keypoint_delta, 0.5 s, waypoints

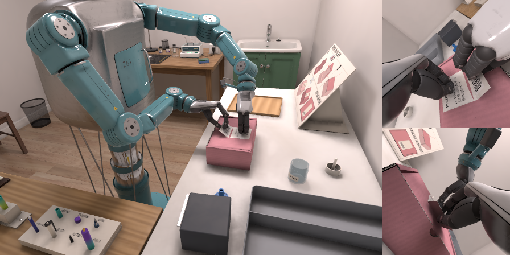R 91 457 779, 48 72 -51, 80 -60 -9, 0, tips 16 40 124, 21 56 125, 4 51 124. L 158 462 757, 0 100 -10, 10 10 99, 0, tips 14 -45 123, 21 -53 125, 4 -50 125. Base. Camera 553, -3 50 86, 100 6 0

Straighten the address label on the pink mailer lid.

R498495501481514503517487499t499486499i500510500m500513500 L498510501499500506498500497t502492497i499507497m500503498 B500500500
